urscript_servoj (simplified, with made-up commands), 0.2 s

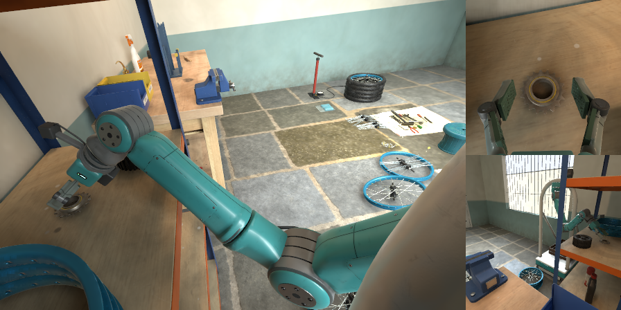R joints -55 34 97 19 -80 162, 687 683 999, 16 79 -60, 98 -20 0, 74. Camera 269 352 1315, 81 -7 -58, -16 -98 -9
servoj([-0.9618, 0.5917, 1.6898, 0.3278, -1.3989, 2.8325])
rq_move(58)

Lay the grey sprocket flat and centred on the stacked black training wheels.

servoj([-0.9688, 0.5815, 1.6584, 0.3243, -1.3556, 2.8236])
